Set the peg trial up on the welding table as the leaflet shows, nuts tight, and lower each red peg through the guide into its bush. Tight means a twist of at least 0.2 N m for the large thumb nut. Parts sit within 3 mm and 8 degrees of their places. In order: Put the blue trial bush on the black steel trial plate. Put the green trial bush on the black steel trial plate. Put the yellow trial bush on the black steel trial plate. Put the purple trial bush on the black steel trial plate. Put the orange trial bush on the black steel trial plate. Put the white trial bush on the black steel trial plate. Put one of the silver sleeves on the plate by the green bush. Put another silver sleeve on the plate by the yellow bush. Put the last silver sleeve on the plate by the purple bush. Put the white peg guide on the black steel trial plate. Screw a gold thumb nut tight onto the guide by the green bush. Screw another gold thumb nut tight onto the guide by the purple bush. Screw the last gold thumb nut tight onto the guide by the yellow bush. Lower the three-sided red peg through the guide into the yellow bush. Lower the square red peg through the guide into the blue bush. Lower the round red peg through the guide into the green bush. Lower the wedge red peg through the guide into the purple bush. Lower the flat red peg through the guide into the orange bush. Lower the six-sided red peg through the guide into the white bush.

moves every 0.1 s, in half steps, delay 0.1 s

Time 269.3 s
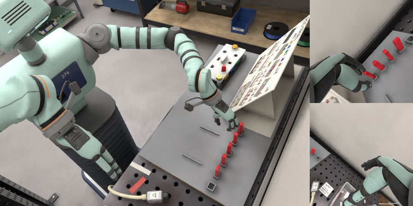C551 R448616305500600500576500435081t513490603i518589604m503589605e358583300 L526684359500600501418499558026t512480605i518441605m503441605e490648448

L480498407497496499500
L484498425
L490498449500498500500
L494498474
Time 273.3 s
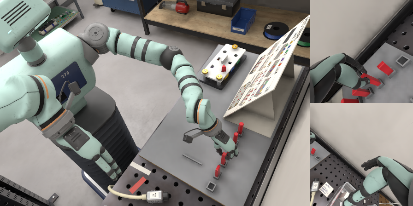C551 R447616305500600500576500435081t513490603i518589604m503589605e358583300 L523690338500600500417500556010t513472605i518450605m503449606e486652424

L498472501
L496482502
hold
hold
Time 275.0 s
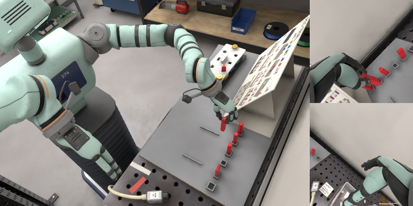C551 R448616305500600500576500435081t513490603i518589604m503589605e358583300 L526671363500600499418501557010t513472605i518450605m503449606e491642449

L510498607
L511498606503502501500
L514496607
L517496608501502502500
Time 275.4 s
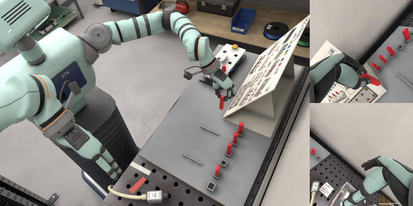C551 R448616305500600500576500435081t513490603i518589604m503589605e358583300 L529671387500600500419500558010t513472605i518450605m503449606e487638471

L520496606
L524496605500502500500
L529498602500504500500
L531496601
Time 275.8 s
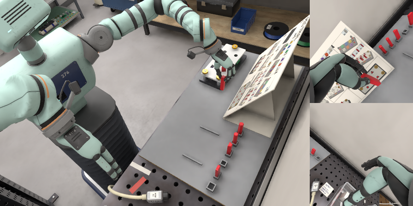C551 R448616305500600500576500435081t513490603i518589604m503589605e358583300 L534671411500600499420500560010t513472605i518450605m503449606e478629489

L533496600502502499500
L533496600503502501500
L531496601
L532498598502502499500
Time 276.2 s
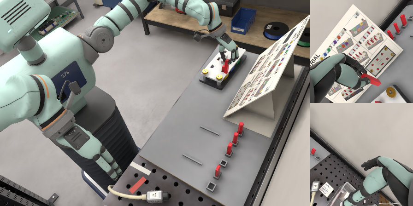C551 R448616305500600500576500435081t513490603i518589604m503589605e358583300 L542671433500600500421500561010t513472605i518450605m503449606e470618497

L526506587
L521516572500502500500
L514524549
L506530529
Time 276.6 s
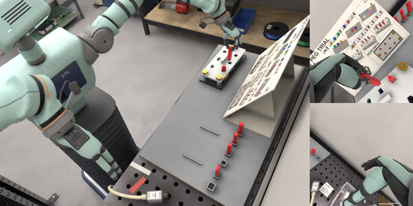C551 R448616305500600500576500435081t513490603i518589604m503589605e358583300 L549673452500600500422500562010t513472605i518450605m503449606e467614498

L501526515
L496516505502500499500
L494506501
hold
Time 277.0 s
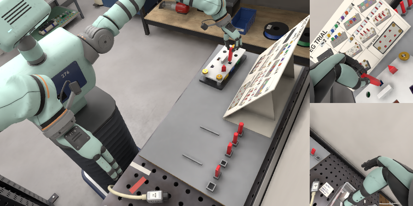C551 R448616305500600500576500435081t513490603i518589604m503589605e358583299 L551680456500600500422500563010t513472605i518450605m503449606e468617498

hold
L497496499
Lt501495499
L496496500498500496500
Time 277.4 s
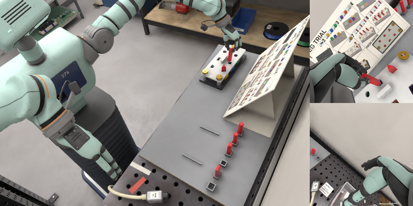C551 R448616305500600500576500435081t513490603i518589604m503589605e358583300 L551680456500600500422499562010t513472605i518450605m503449606e468617498

L495498498498496492500
L495500498499496494500
L495502498
L498502501
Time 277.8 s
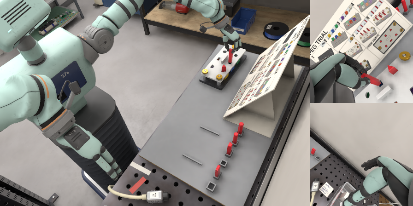C551 R448616305500600500576500435081t513490603i518589604m503589605e358583300 L550681456503600499421503561010t513472605i518450605m503449606e467615498

L498502501
L496504500
L496504500
L496504500
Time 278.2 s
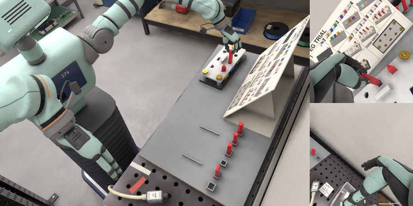C551 R448616305500600500576500435081t513490603i518589604m503589605e358583300 L551682456503600499421503561010t513472605i518450605m503449606e467616498

L496504500
L496504502
hold
hold
